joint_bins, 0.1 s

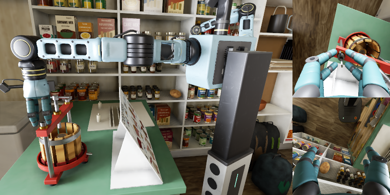R joints -20 146 35 122 -43 67 139, 375 -166 358, 0 0 -100, 0 100 0, 112, tips 19 -66 131, 19 66 131, -19 66 131, -19 -66 131. L joints 84 120 -87 61 -86 90 -66, 87 765 257, 0 0 -100, 99 -10 0, 19, tips 19 17 130, 19 -18 131, -19 -17 130, -19 18 131. Torso joints 876. Base. Camera -517 746 507, 81 -49 -31, -51 -86 3

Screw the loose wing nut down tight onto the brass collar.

128 128 128 128 128 128 128 255 128 128 128 128 128 128 128 128 128 128 128 128 125 129 135 129 127 132 129 57 128 134 128 128 123 128 128 122 128 128 133 128 128 128 128 128
